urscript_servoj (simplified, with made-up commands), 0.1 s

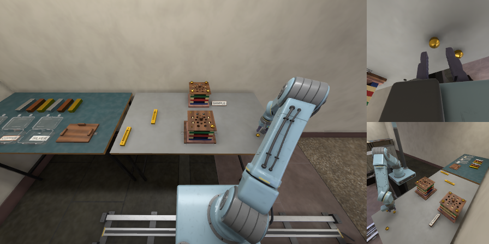R joints 34 49 -3 92 -8 47 -31, 520 -326 60, 0 1 -100, -34 -94 -1, 33. Torso joints 507. Base. Camera 18 185 713, 66 0 -75, 0 -100 0
servoj([0.5856, 0.8502, -0.0496, 1.6037, -0.1453, 0.8120, -0.5348])
rq_move(139)
set_torso([0.507])
set_base([0.000, 0.000, 0.0000])

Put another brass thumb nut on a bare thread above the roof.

servoj([0.5875, 0.8783, -0.0465, 1.6114, -0.1326, 0.7708, -0.5239])
